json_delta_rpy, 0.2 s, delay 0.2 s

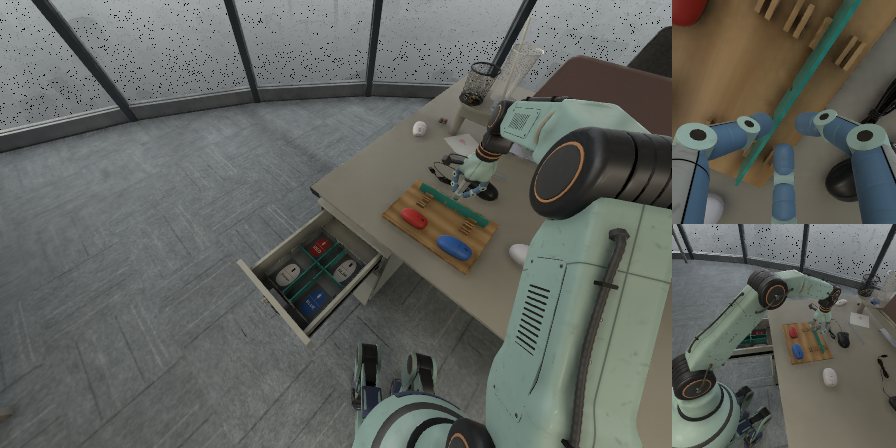R 591 -97 297, -1 1 -100, 83 -56 -1, 22, tips 0 -19 146, 17 9 146, -16 9 146. Base. Head 9 57. Camera 53 221 845, 54 9 -84, 16 -99 0

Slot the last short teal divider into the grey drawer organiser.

{"arm": {"position": {"x": 0.8, "y": -0.7, "z": -4.9}, "thumb": {"thumb_x": 0.0, "thumb_y": 1.0, "thumb_z": -0.5}, "index": {"index_x": -1.6, "index_y": -0.5, "index_z": -0.5}}}
